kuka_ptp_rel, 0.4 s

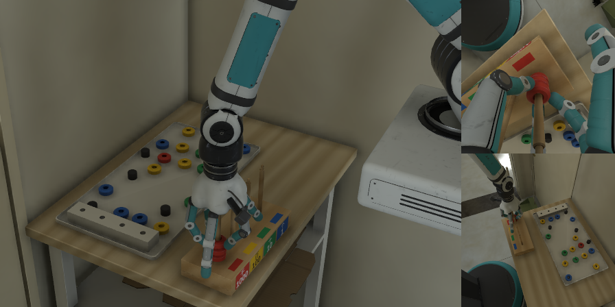R joints -29 37 125 1 18 31, 414 198 87, 0 0 -100, 100 -4 0, 27, tips 0 -21 146, 89 -29 145, 13 17 146, -13 17 146, -98 -32 142. Torso joints 765. Base. Camera -53 1099 915, 38 -76 -53, -89 -46 3

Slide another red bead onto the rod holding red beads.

PTP_REL {A1 0.12, A2 -4.10, A3 1.23, A4 -0.09, A5 2.85, A6 -0.03}
GRIP(30.7)
SET_thumb({thumb_x 0.0, thumb_y -5.9, thumb_z 0.6})
SET_middle({middle_x 2.9, middle_y 5.2, middle_z 0.5})
SET_ring({ring_x -3.0, ring_y 5.3, ring_z 0.6})
SET_little({little_x 1.8, little_y 0.2, little_z -0.2})
